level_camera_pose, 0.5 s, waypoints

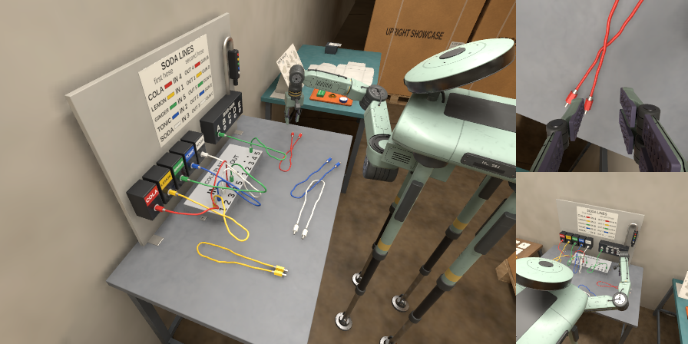R 168 746 1252, 0 99 12, -99 1 -13, 40. Base. Camera 915, -1 66 75, 100 1 0
R542687563500599512401501487040 B500500500

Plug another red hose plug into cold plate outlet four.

R547703582503599515401500514056
